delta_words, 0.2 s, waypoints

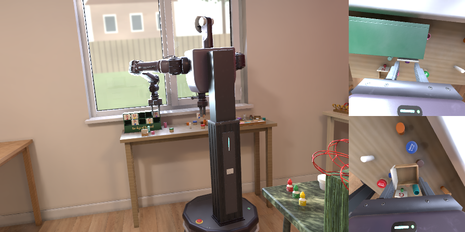R 214 386 2134, 0 100 0, 45 0 89, 61. L -174 333 2063, 0 100 7, 99 0 14, 40. Base. Camera 481, -1 17 98, 100 7 0

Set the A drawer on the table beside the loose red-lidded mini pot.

R left 15 down 3 near 9 ccw 17 close 8 L left 1 away 7 B500500500
